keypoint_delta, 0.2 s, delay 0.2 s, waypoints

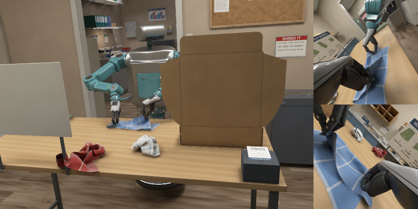R -277 524 1520, -1 99 -13, -9 -13 -99, 0, tips 16 46 120, 21 55 123, 4 58 124. L -88 483 1487, -17 98 -5, 94 18 29, 0, tips 15 -50 120, 22 -54 125, 5 -51 123. Base. Camera 536, -2 27 96, 100 7 0

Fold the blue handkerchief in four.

R501504508498500493498499493t503524487i499481491m500491495 L500499500t504477486i498523488m500507496 B500500500
